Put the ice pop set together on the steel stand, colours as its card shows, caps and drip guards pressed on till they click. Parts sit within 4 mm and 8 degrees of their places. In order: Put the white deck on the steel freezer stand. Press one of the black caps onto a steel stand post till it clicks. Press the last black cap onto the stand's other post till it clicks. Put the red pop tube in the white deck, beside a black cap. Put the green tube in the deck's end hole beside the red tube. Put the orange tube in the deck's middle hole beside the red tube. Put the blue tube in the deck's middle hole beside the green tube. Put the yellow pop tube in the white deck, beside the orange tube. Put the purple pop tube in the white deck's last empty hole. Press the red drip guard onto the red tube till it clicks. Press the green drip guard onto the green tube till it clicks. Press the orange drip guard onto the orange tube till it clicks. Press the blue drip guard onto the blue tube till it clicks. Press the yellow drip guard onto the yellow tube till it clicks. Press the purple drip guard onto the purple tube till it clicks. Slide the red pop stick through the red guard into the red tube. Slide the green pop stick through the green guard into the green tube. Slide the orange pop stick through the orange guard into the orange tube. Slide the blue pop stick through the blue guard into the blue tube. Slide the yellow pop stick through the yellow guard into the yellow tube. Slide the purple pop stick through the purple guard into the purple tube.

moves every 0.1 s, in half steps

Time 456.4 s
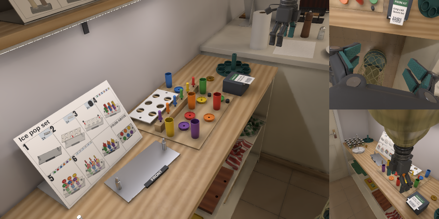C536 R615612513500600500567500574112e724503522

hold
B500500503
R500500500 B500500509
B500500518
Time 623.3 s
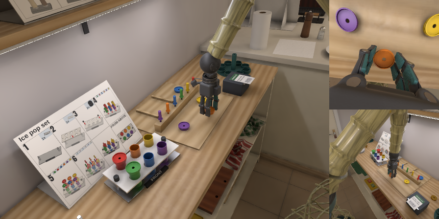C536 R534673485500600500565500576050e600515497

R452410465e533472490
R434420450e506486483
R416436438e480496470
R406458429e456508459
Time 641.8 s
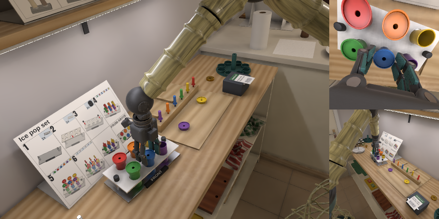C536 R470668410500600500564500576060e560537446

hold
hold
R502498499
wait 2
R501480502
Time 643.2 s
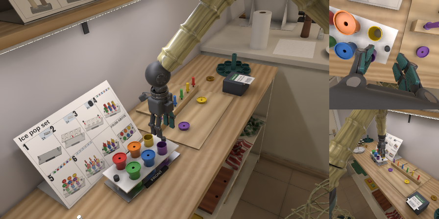C536 R485659439499600500564501576061e574524466

R557510608e540482569
R559510611e542486568
R559510611502502499508e544488569
R560510609e544490569
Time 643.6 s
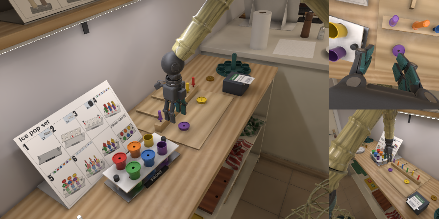C536 R498662463499600500565501576061e584520482

R559510607e545494566
R559510607e547496565
R560510609e549498564
R558510610e550502563
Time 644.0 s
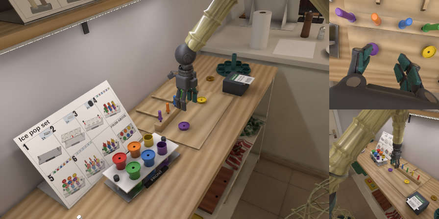C536 R511664487499600500565501576069e594519497

R557510608e550504563
R558514605501500497500e549508562
R556516602e545512557
R547520586e536514546
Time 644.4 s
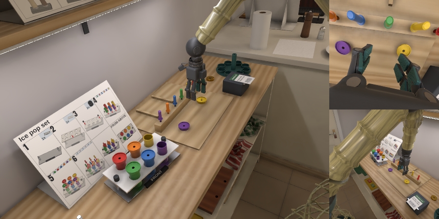C536 R522667507500600499565501576069e606521512

R537520569e525512536
R526520550e515512526
R517520534e507512517
R512518521e501510509
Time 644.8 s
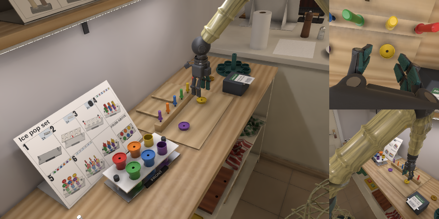C536 R530672522500600499565501576069e610524519

R507514512e497506506
R503512505e495506503
R501510502e496504500
Re497502499
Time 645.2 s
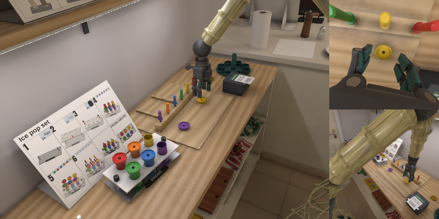C536 R531675524500600500565500576069e610526520

hold
hold
R499518498
R500536500
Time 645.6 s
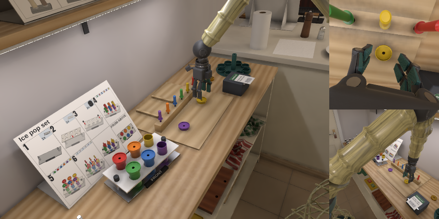C536 R531678524500600500565500576069e609526520

R500544500
R498540501e477522504
R500530500e481518504
R499520498e488512503
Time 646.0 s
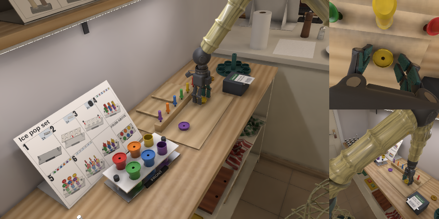C536 R531685524500600500565500576069e604531520

R501510497e494506501
Re499500498
hold
hold
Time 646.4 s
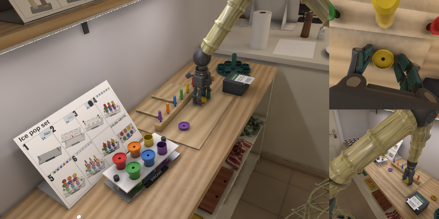C536 R531686524500600500565500576069e603532520

R499498498502500499460
R500500500502500499460
R500500500500500500460
R500500500500500500460
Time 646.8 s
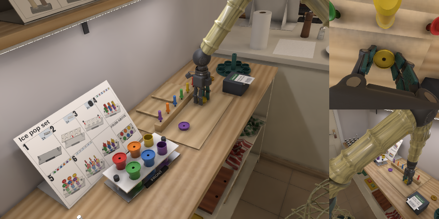C536 R531686524500600500565500576050e602532520

R500500500500500500490
R499500498500500500490
R501500497500500500490
hold
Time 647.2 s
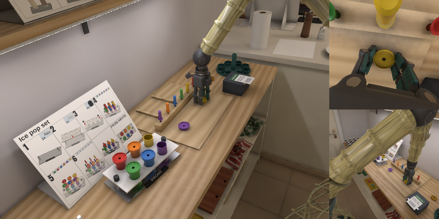C536 R531686524500600500565499576050e602532520

hold
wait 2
R499480498
R499456498e529480502
R496436493e537470500
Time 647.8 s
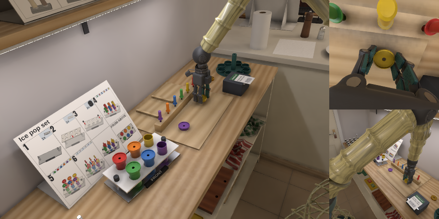C536 R531682524500600500565500576050e605529520

R492426486
R481418474500500500500
R470414460
R456418440e504466463
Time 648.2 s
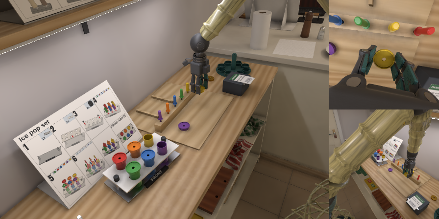C536 R527664519500600501565500576050e611520515

R443432424
R434452413
R431470408
R427484406e445502449
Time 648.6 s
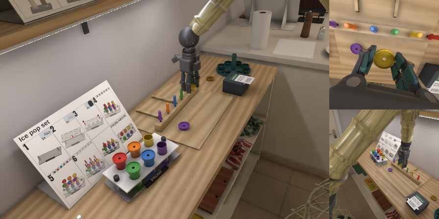C536 R515654503500600501565499576051e604516503

R427492406e442510451
R427498406e440512447
R429498405e440514444
R428500403e441518442
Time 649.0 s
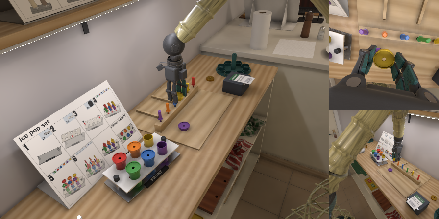C536 R497652480501600501565499576051e590519491

R428500403e442522439
R429500405e445524440
R429502405e445526440
R432504410e447530440
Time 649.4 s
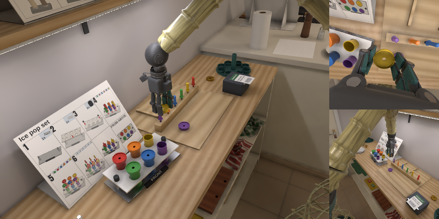C536 R482652459501600501565499576051e577524477

R435508415e452532445
R445512428
R457514442
R469516458
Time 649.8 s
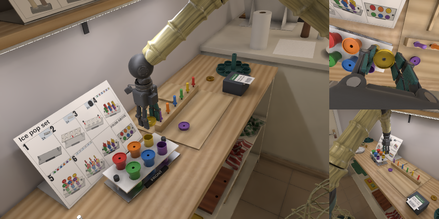C536 R469655442501600501565499576050e567531465

R479516471
R487516482
R494514490
R497510495
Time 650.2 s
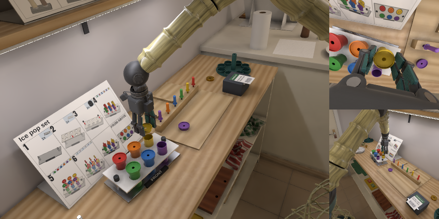C536 R466658438500600500565499576050e564534462

R498508497
hold
R500502500
hold
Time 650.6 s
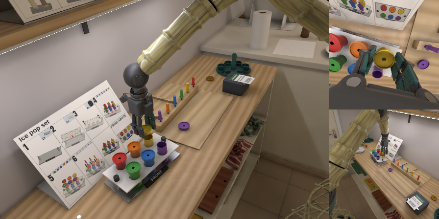C536 R466660437500600500565500576050e563535461

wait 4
R502502499
R503506498
R504508495
R504508495
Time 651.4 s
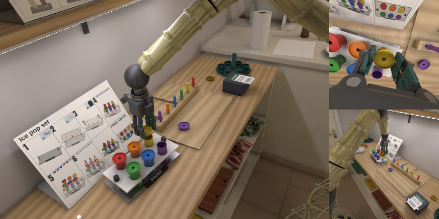C536 R466661437500600500565500576050e563535461

R507508496498500501500
R507510496
R507510496
R504510495
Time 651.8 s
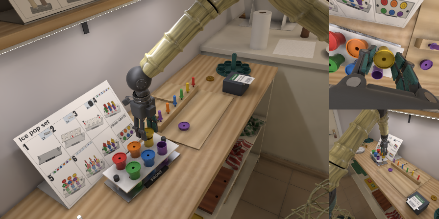C536 R468663436500600500565501576050e563535461

R501508497
R500508500
R500508500
R500510500
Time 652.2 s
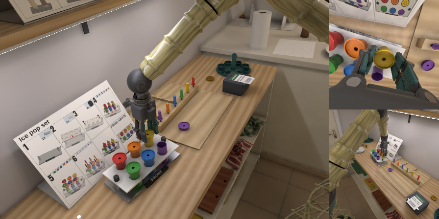C536 R468665436500600499565501576050e562536461

R500510500
R500508500
R500508500e499506505
R502508499e497506506
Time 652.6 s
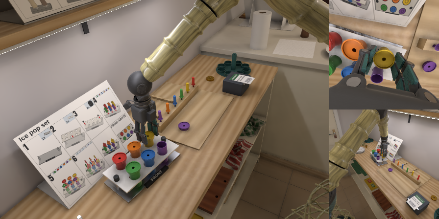C536 R468667436500600500565500576050e562538461

R500510500
R500514500
R500518500
R500518500
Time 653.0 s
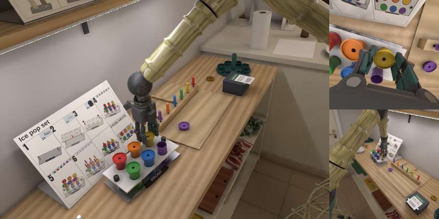C536 R468667436500600500565500576050e561538461

R500502500
hold
hold
hold
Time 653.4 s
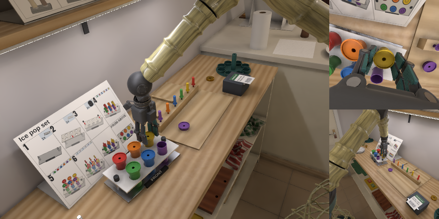C536 R468667436500600500565500576050e562538461

hold
hold
R500500500
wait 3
R500500500500500500510
hold
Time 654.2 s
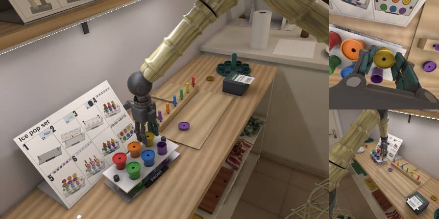C536 R468667436500600500565500576055e562538461

hold
hold
hold
hold
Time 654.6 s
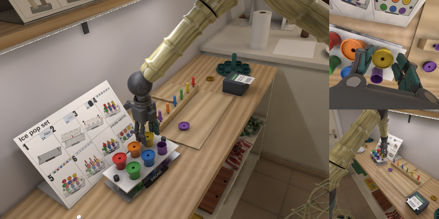C536 R468667436500600499565500576061e562538462

R502480499
R506462503
R524460521
R545472541
